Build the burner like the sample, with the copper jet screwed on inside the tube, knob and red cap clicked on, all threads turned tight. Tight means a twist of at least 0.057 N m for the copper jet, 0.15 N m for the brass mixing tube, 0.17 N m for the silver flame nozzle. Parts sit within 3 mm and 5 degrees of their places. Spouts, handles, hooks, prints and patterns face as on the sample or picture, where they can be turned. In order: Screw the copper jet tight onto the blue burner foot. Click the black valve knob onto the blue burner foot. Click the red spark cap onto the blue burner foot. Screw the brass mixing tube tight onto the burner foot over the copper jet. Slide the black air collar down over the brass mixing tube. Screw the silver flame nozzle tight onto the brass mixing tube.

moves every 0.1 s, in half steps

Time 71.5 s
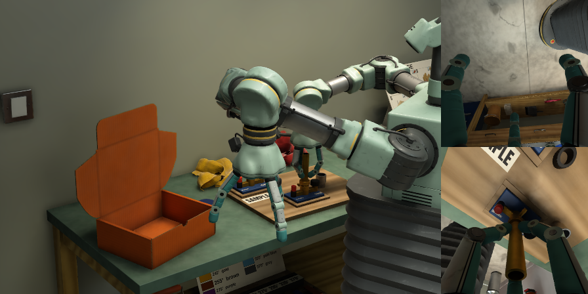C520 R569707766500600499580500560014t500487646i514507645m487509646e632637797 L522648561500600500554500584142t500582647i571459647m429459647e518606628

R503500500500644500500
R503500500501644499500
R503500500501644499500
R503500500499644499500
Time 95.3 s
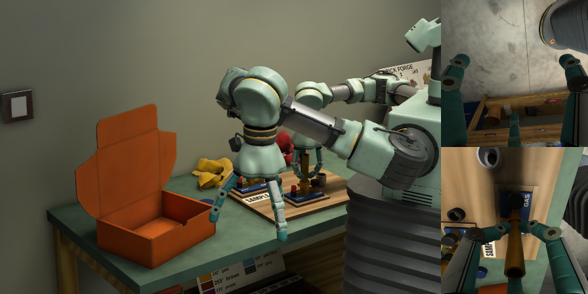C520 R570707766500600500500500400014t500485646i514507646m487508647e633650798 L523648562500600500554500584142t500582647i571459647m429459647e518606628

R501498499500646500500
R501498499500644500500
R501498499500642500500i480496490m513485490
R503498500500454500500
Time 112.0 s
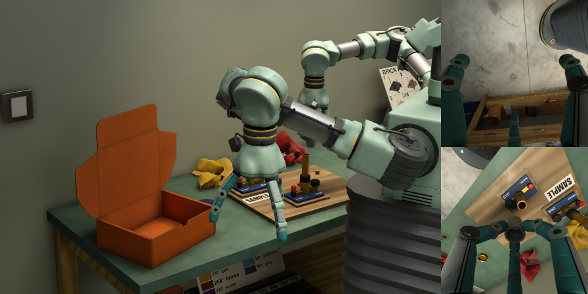C520 R573678771500600500416500555026t500479646i519511646m482511646e641615796 L522648561500600500554500584142t500582647i571459647m429459647e518607628

R469496448500440500500
R485508472499448501500
R494512489499458501500
R501508499499476501500
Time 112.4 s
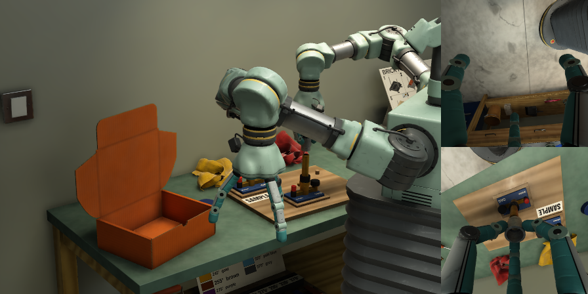C520 R570679766500600500404500529026t500479646i519511646m482511646e635614794 L522648561500600500554500584142t500582647i571459647m429459647e518606628

hold
R503498500500498500500
hold
hold
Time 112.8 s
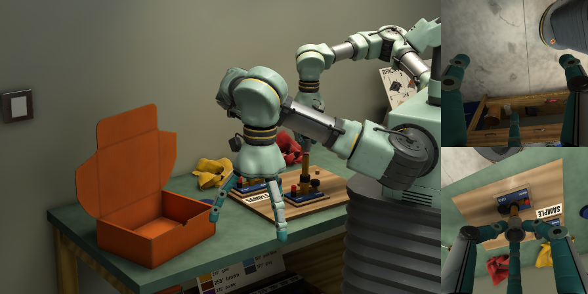C520 R570680766500600500403500524026t500479646i519511646m482511646e635614794 L522648561500600500554500584142t500582647i571459647m429459647e518606628

R504496501500498500500i484492492m516489492
R507498501500496500500
R507502501500494500500
R506508500500494500500
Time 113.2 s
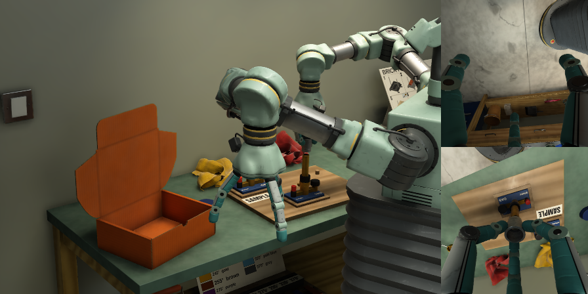C520 R570680766500600500402500522026t500479646i519511646m481510647e635614794 L522648561500600500554500584142t500582647i571459647m429459647e518606628

R503512500500494500500
R501514499500494500500
R501514499
R503514500
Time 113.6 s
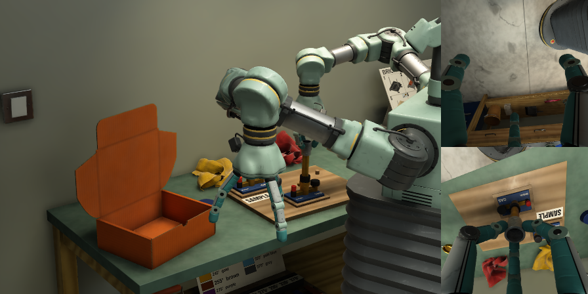C520 R570683766500600500402500519026t500479646i519511646m481510647e634615794 L522648561500600500554500584142t500582647i571459647m429459647e518606628

R503512500
R503508500500502500500
R503504500501512501500
R503500500501530501500
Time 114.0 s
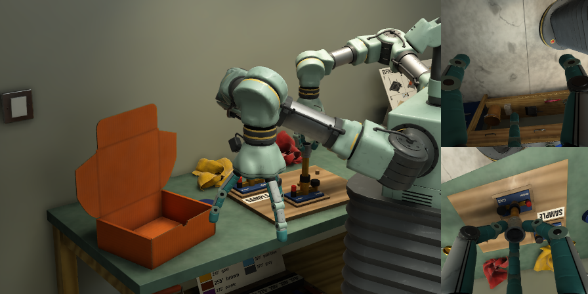C520 R570685766500600500403500522026t500480646i519511646m482510647e634616794 L522648561500600500554500584142t500582647i571459647m429459647e518606628

R504500498499568501500
R504500498499606501500
R504500498499634501500
R504500498500642500500
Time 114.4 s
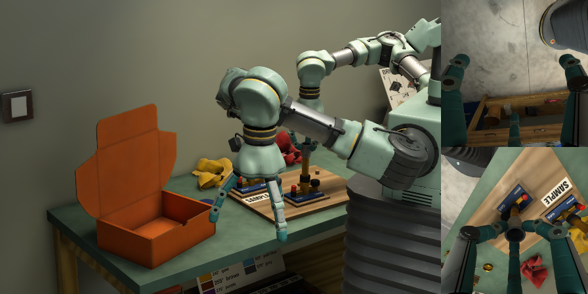C520 R570685766499600500427499568026t500480646i519511646m482510647e635618795 L522648561500600500554500584142t500582647i571459647m429459647e518606628

R504500498500644500500
R504500498500644500500
R503500497500646500500
R503500497499646501500
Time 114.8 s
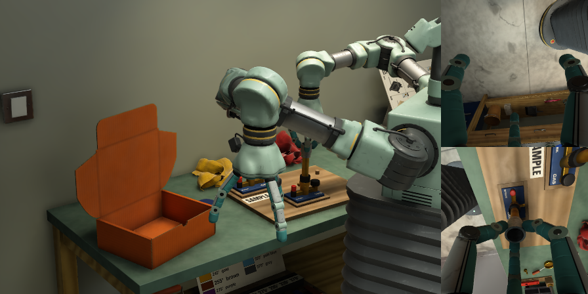C520 R570685766500600501507499600026t500480646i519511646m482511647e634621796 L522648561500600500554500584142t500582647i571459647m429459647e518606628

R503500497499644501500
R503500497499644501500
R501500499500644500500
R501500499500644500500
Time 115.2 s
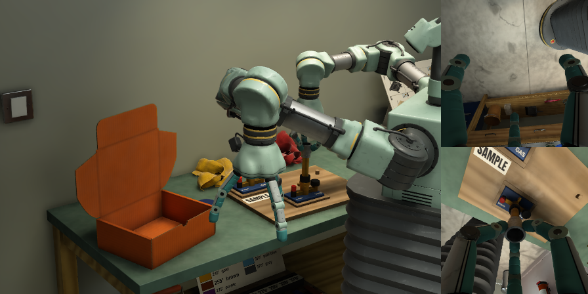C520 R570685766500600500588500548026t500480646i519511646m482511647e634625796 L522648562500600500554500584142t500582647i571459647m429459647e518606628

R501500499500644500500
R501500499500644500500
R501502499500644500500
R501500499500644500500
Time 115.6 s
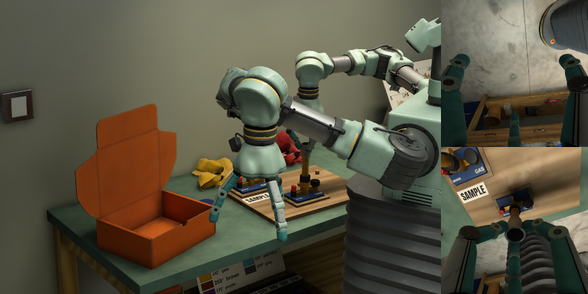C520 R570685766500600500593500463026t500480646i519511646m482511647e633629797 L523648561500600500554500584142t500582647i571459647m429459647e518606628

R503500500500644500500
R503500500500644500500
R503500500500644500500
R503502500500644500500
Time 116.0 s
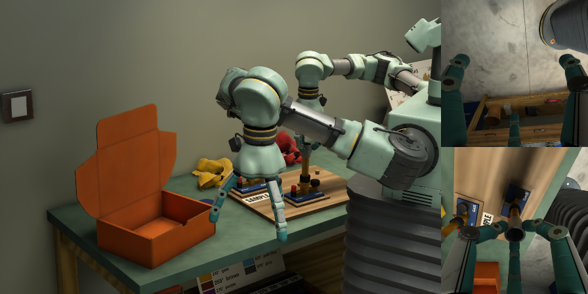C520 R570685766500600500530500404026t500479646i519511646m482510647e632634797 L522648561500600500554500584142t500582647i571459647m429459647e518606628

R503502500500644500500
R503500500500644500500
R503500500500644500500
R503500500500644500500
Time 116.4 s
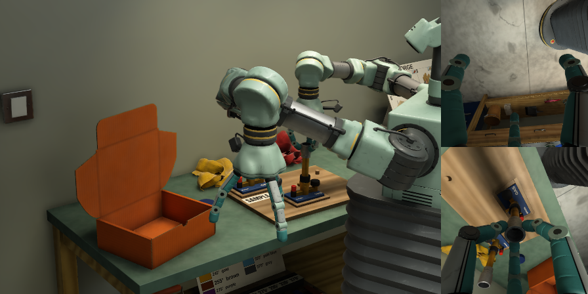C520 R570685766500600500445500417026t500479646i519511646m482510647e631640797 L522648561500600500554500584142t500582647i571459647m429459647e518606628

R503500500500644500500
R504502498500644500500
R504502498500644500500
R504502498500636500500
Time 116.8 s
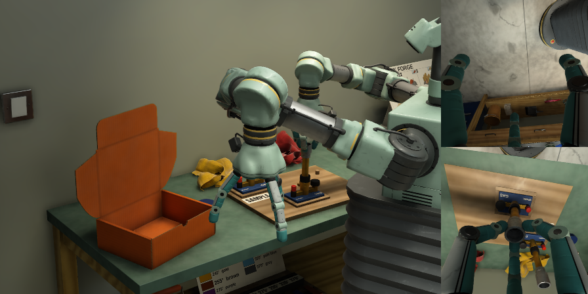C520 R570685766500600500400500490026t500480646i519511646m482510647e630645797 L522648561500600500554500584142t500582647i571459647m429459647e518606628

R504500498500594500500
R503500500500548500500
hold
hold
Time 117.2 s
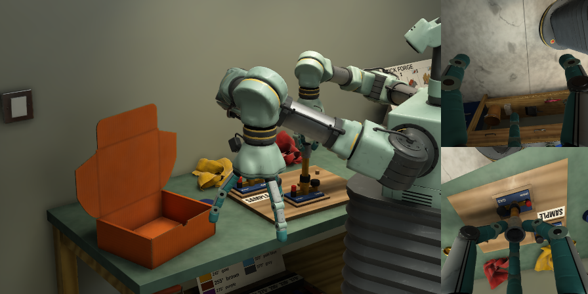C520 R570685766500600500402500522026t500479646i519511646m482510647e630648797 L522648561500600500554500584142t500582647i571459647m429459647e518606628

hold
R503502500500492500500t500506497i492495496m509494496
R503502500500480500500t500499500i499500500m501500500
R503502500500438500500t500499500i501501500m499501500
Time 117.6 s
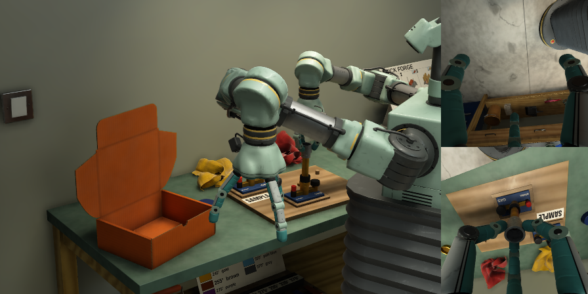C520 R570685766500600500401500515029t500478646i520512646m481511647e630648797 L522648561500600500554500584142t500582647i571459647m429459647e518606628

R504500498500396500500t500498500i502501500m498502500
R503500500500364500500t500497500i503502500m497502500
R503498500500356500500t500497500i503501500
R503496500500354500500m498502500
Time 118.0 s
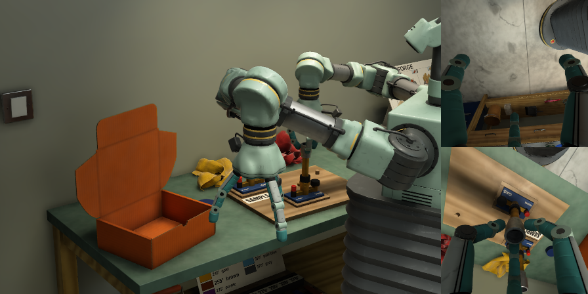C520 R570686766500600500420500440035t500475646i523513646m478512647e631643797 L522648561500600500554500584142t500582647i571459647m429459647e518606628

R504496498500354500500t500498500m498502500
R503496497500354500500
R501498499500356500500t500498500
R501496499500356500500
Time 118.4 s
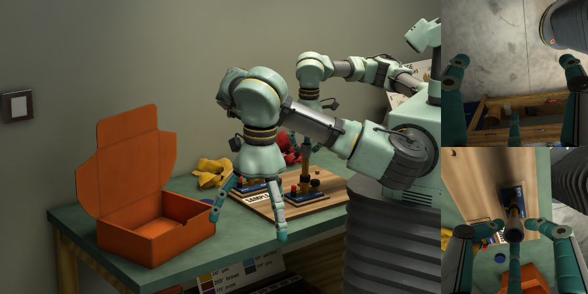C520 R570685766500600500497500400039t500473646i523513646m476514647e632637798 L522648561500600500554500584142t500582647i571459647m429459647e518606628

R503498500500356500500
R503496500499354501500
R503498500499354501500
R503496500500356500500
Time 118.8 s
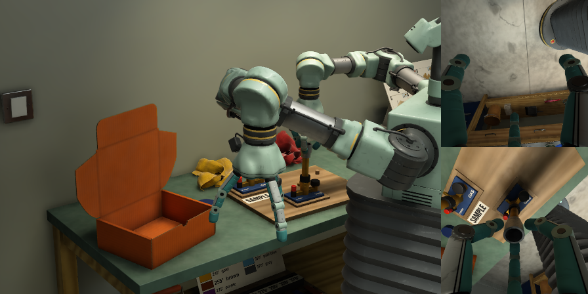C520 R570685766500600499576500435039t500472646i523513646m476514647e633632797 L522648561500600500554500584142t500582647i571459647m429459647e518606628

R503498500500356500500
R503498500500356500500
R503498500499354501500
R503498500500354503500
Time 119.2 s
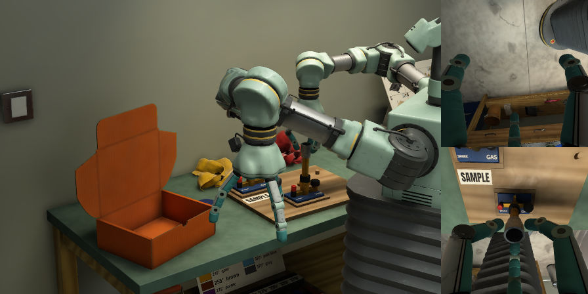C520 R570685766500600500600500508039t500472646i523513646m476514647e634627797 L522648561500600500554500584142t500582647i571459647m429459647e518606628

R503498500500354500500
R503498500501356501500
R501496499500356500500
R503498500500354500500
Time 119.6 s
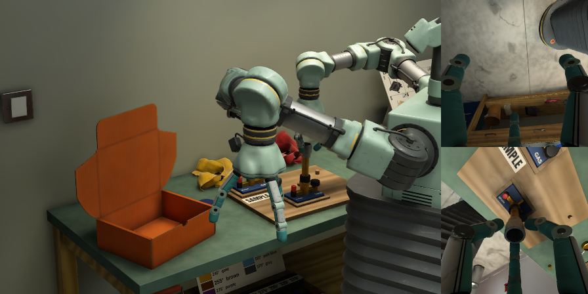C520 R570685766500600500547500588039t500472646i523513646m476514647e634623796 L522648561500600500554500584142t500582647i571459647m429459647e518606628

R503498500500354500500
R503498500499354501500
R503496500499356501500
R503496500500356500500
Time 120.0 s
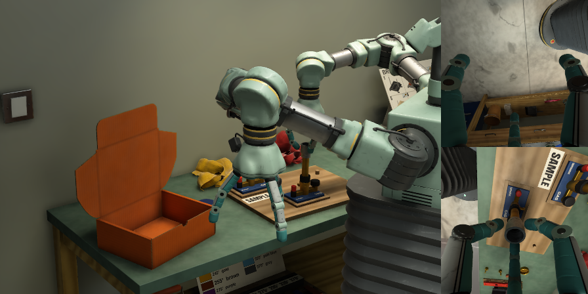C520 R570685766500600500471500596039t500472646i523513646m476514647e634620795 L522648561500600500554500584142t500582647i571459647m429459647e518606628

R503498500500356500500
R503498500500354500500
R503498500500362500500
R501498499501404501500
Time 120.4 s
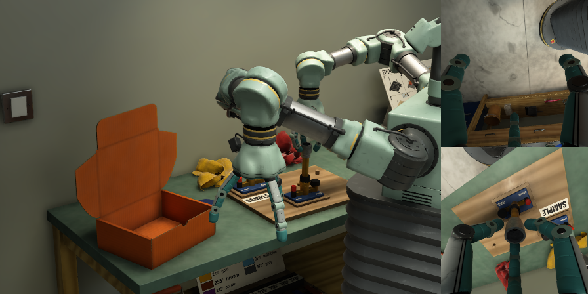C520 R570685766500600500404500529039t500472646i523513646m476514647e634617794 L522648561500600500554500584142t500582647i571459647m429459647e518606628

R501498499500452500500
hold
R503498500
hold
Rt500503500i497499500m504497499
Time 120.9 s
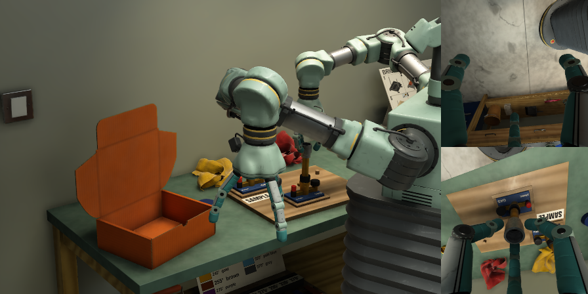C520 R570685766500600500402500518039t500472646i523513646m476514647e634616794 L522648561500600500554500584142t500582647i571459647m429459647e518606628

R504496501501502501500t500504500i497498500m505497499
R504494501500504503500i497498501m505497500
R503494500500512503500t500504500i497498500m504498500
R503496500500524500500t500504500i496498500m499500500
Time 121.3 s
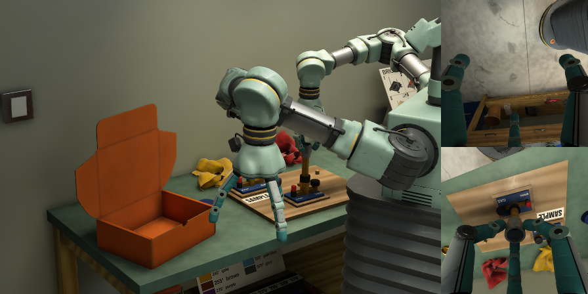C520 R570685766499600500402499520031t500477646i521512647m480512647e635616794 L522648561500600500554500584142t500582647i571459647m429459647e518606628

R504498498500562500500t500504501i499500500
R503498500500602500500t500502499i495498498m506496497
R503498500500632500500t500505497i489494495m513492495
R501498501500640500500t500506496i487493494m514492494
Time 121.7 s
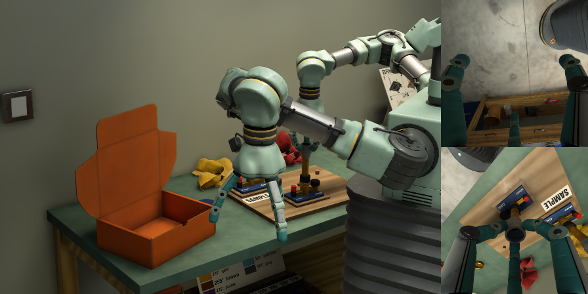C520 R570685766500600500425500566029t500478646i520511647m481511646e634618795 L522648561500600500554500584142t500582647i571459647m429459647e518606628

R503498500499642501500t500508496i486493493m514492494
R503496500499642501500t500510496i484493493m515492493
R504496498499644501500t500511495i483492492m517492492
R503496500500644500500t500513495i481491491m518491491
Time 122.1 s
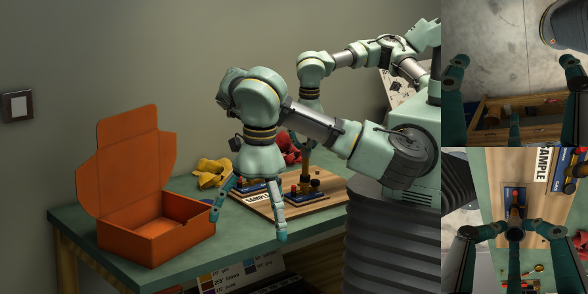C520 R570685766500600500492500600028t500478646i520510646m481510646e635621796 L522648561500600500554500584142t500582647i571459647m429459647e518606628

R503496500500644500500
R503496500500642500500
R503496500500642500500
R503498500500642500500
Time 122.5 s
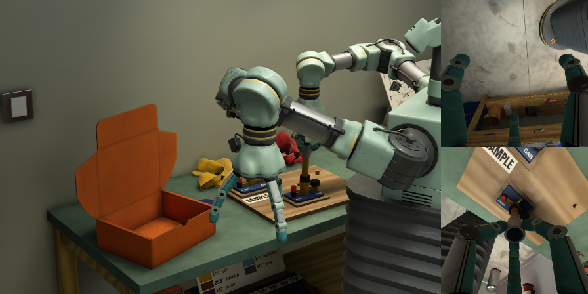C520 R570685766500600500572500570027t500479646i520510646m482510646e634624796 L522648561500600500554500584142t500582647i571459647m429459647e518606628

R503498500500644500500
R504498501499644501500
R504496501499642501500
R506498500500642500500
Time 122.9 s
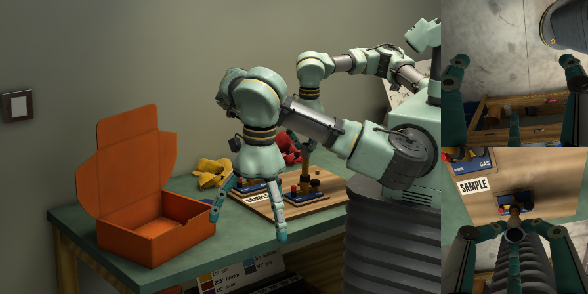C520 R570685766499600500598501478027t500478646i519510646m481510646e634629797 L522648561500600500554500584142t500582647i571459647m429459647e518606628

R504498498500642500500t500513494i481492491m519493491
R504498498500642500500
R504498498499642499500
R504496498499642499500
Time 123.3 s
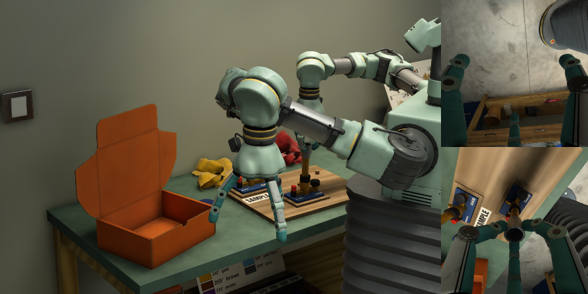C520 R570685766499600500546500411027t500479646i519510646m481510646e633633798 L522648561500600500554500584142t500582647i571459647m429459647e518606628

R504498498499644499500
R504498498500644500500
R504498498500642500500
R504498498500642500500
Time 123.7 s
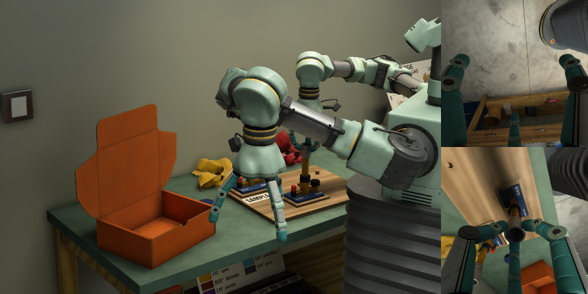C520 R570685766500600500460500408027t500479646i519511646m481511646e632638798 L522648561500600500554500584142t500582647i571459647m429459647e518606628

R504498498500642500500
R504496498500642500500
R504498498500642500500
R504498498499634501500
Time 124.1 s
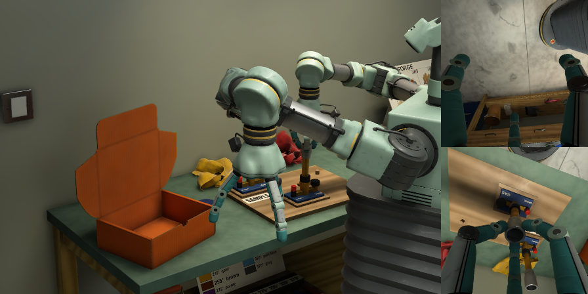C520 R570685766500600500404500472027t500479646i519511647m481511646e631644797 L522648561500600500554500584142t500582647i571459647m429459647e518606628

R503498497499594501500
hold
R501496499500512500500
hold
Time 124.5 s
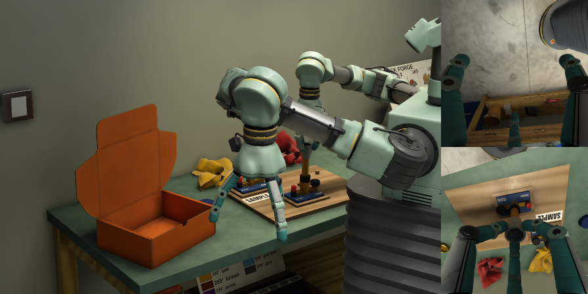C520 R570685766499600500401499513027t500479646i519511647m481511646e630647797 L522648562500600500554500584142t500582647i571459647m429459647e518606628

hold
R503498497499494499500t500506497i490495495m510496496
R504498498500482497500t500501500i499500500m501500500
R501496499500442497500t500499500i501501500m499501500
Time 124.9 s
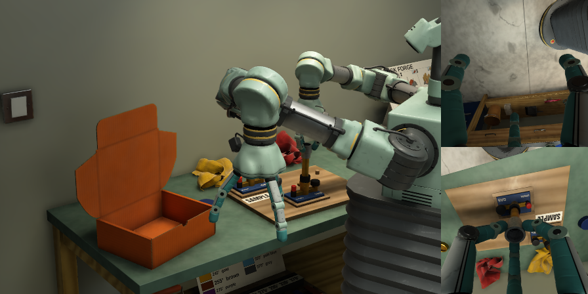C520 R570685766500600500400500509028t500479646i519512647m480511647e630646797 L522648562500600500554500584142t500582647i571459647m429459647e518606628

R501496499500398500500t500497500i503501500m498501500
R501498499499368501500t500496500i503501500m498502500
R503498500499358501500i503501500
R503498500500358500500t500499500
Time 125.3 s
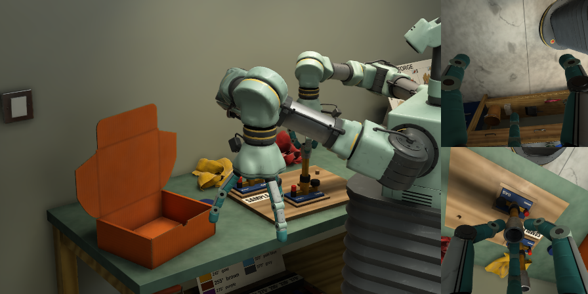C520 R570685766500600500412500452035t500475646i522513647m478513647e631641797 L522648561500600500554500584142t500582647i571459647m429459647e518606628

R503496500500358500500t500499500i502501500m498501500
R503496500500358500500
R501496499499356501500t500498501
R503498500499356501500
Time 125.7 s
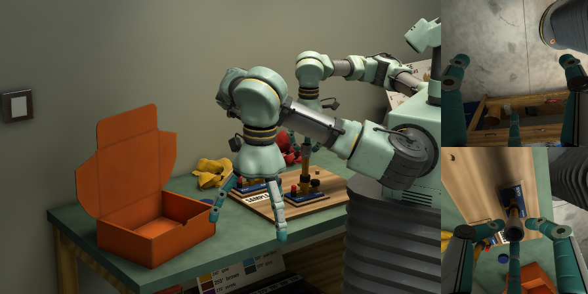C520 R570685766501600500492500400039t500474646i524514647m476514647e632635797 L522648561500600500554500584142t500582647i571459647m429459647e518606628

R503498500499356501500
R503498500500358500500
R501496499500358500500
R501496499500358500500
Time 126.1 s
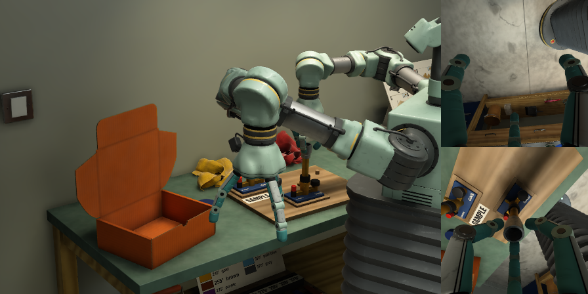C520 R570685766501600500572499430040t500472647i524514647m476514647e633630797 L522648561500600500554500584142t500582647i571459647m429459647e518606628

R503498500499356501500
R503498500499356501500
R503498500499356501500
R504498498500358500500
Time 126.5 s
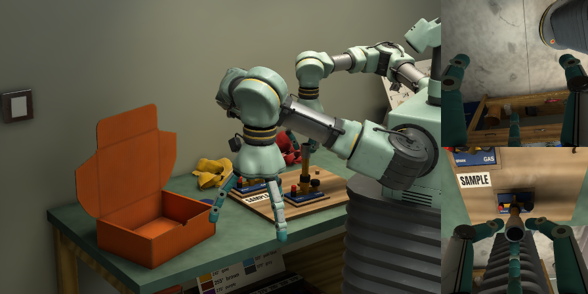C520 R570685766500600500600500500040t500472647i524514647m476514647e633626797 L522648561500600500554500584142t500582647i571459647m429459647e518606628

R503498500500358500500
R504498498500358500500
R503496500499356501500
R503498500499356501500
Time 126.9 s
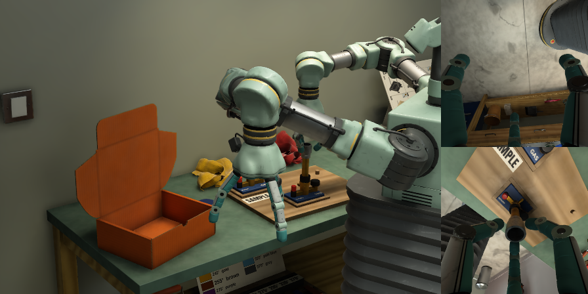C520 R570685766501600500555500584040t500472647i524514647m476514647e634622796 L522648561500600500554500584142t500582647i571459647m429459647e518606628

R503498500499356501500
R503498500500358500500
R503496500500358500500
R503498500500358500500
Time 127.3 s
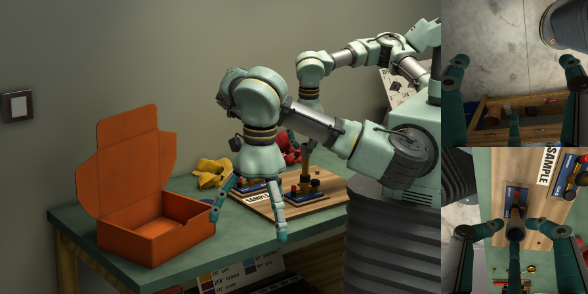C520 R570685766500600500470500596040t500472647i524514647m476514647e634619795 L522648561500600500554500584142t500582647i571459647m429459647e518606628

R503498500500356500500
R501498499499356501500
R503498500499364499500
R503498500500406500500
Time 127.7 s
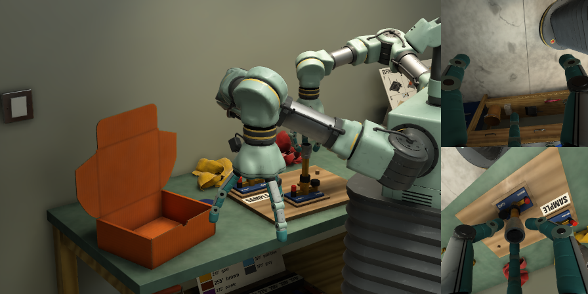C520 R570685766500600500412500548040t500472647i524514647m476514647e634616794 L522648561500600500554500584142t500582647i571459647m429459647e518606628

R503498500500454500500
hold
hold
R503498500500500500500
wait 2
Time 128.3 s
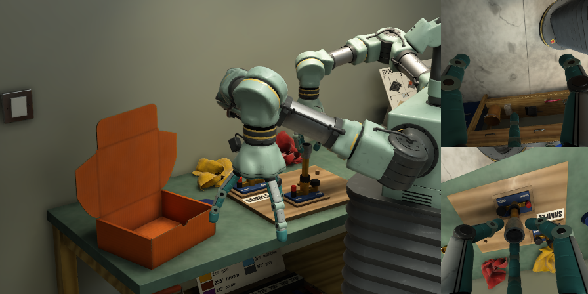C520 R570685766501600500402501519040t500472647i524514647m476514647e634615794 L522648561500600500554500584142t500582647i571459647m429459647e518606628

R501498501500502500500t500505500i496498500m505497500
Rt500506500i495497500
R503498503500504500500t500506500i495497500m505497500
R504498501500506500500t500506500i495497500m506497500
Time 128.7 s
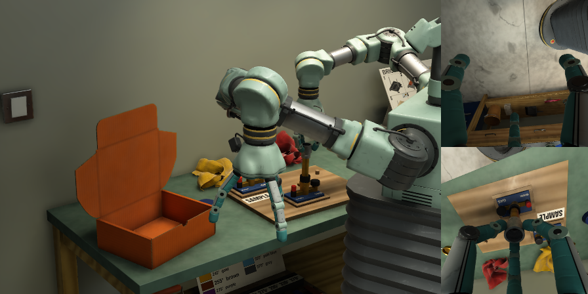C520 R570685766501600500402501520030t500478647i520512647m480512648e634615794 L522648561500600500554500584142t500582647i571459647m429459647e518606628

R503498500499512501500t500501499i495497499m501499499
R503498500499520501500t500505498i494497497m506496497
R503498500500540500500t500510495i488493493m513492493
R503498500500564500500t500515493i482490490m519488490
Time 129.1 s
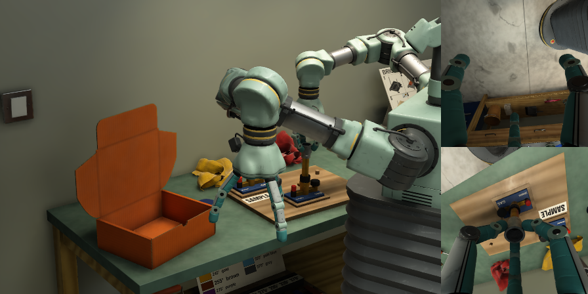C520 R570685766500600499405500532028t500479647i519510647m481512647e634616794 L522648561500600500554500584142t500582647i571459647m429459647e518606628

R503496500500594500500t500515493i481490490m518488490
R503496500501616501500
R503496500500630500500m517488490
R503496500500634500500
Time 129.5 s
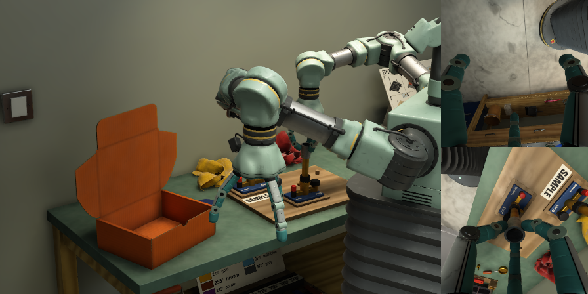C520 R570685766500600500452500588026t500479646i519510646m482512647e634618795 L522648561500600500554500584142t500582647i571459647m429459647e518606628

R503496500500636500500
R503496500501636499500
R504496498500636500500
R504496498500636500500
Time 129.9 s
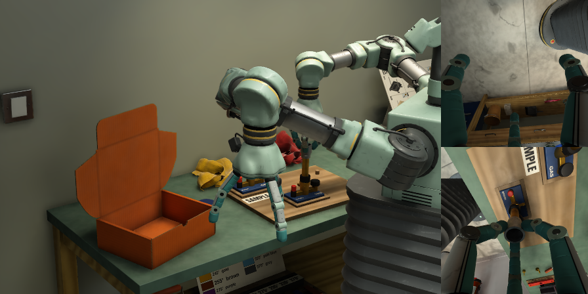C520 R570685766500600500533500594026t500479646i519510646m482511647e634621796 L522648561500600500554500584142t500582647i571459647m429459647e518606628

R504496498500634500500
R504496498500634500500
R504496498500636500500
R504496498500636500500i481492491m516487491
